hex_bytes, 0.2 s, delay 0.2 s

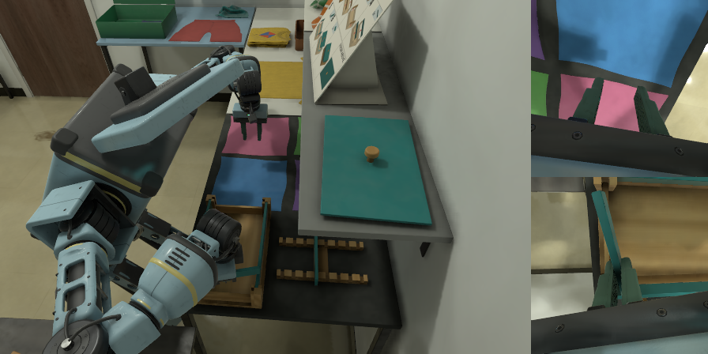R -118 792 474, -4 99 11, -17 -12 98, 7. L -66 778 1007, 0 100 0, -100 0 10, 40. Base. Camera 910, -2 70 72, 100 3 0

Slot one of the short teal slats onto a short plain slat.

85B7CE8097DA7F190AFFF800800800800800800A2B800800800
